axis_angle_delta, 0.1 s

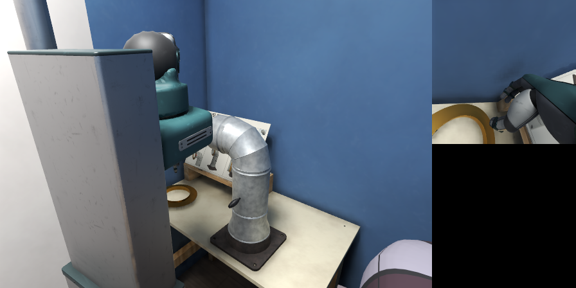R 513 376 133, 5 4 -100, 78 62 6, 46, tips 15 16 124, 21 77 125, 4 77 125. Base. Camera -330 -401 707, 78 50 -37, 53 -85 -2

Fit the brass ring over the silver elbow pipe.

position: 0.1 0.3 -3.4; rotation: 0.72 -0.69 -0.08 1.0; gripper: 4.6; thumb: 0.0 0.0 0.0; index: 0.0 0.0 0.0; middle: 0.0 0.0 0.0
base: 0.0 0.0 0.0
